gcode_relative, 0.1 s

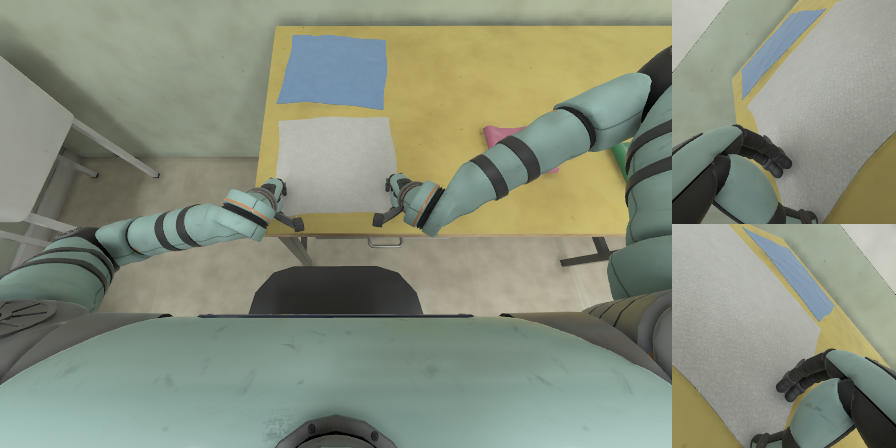R 363 -138 816, 2 0 -100, 100 3 2, 44, tips 13 11 104, 18 68 105, 4 68 105. L 351 134 816, 2 0 -100, -100 -3 -2, 45, tips 12 -10 105, 18 -68 105, 3 -68 105. Base. Head 0 63. Camera 125 0 1325, 32 0 -95, 0 -100 0

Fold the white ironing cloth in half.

T1 G91 G1 X-0.1 Y0.0 Z-1.1 A0.0 B0.0 C0.0 S44.6
T2 G91 G1 X-0.1 Y0.0 Z-2.1 A0.0 B0.0 C0.0 S44.4
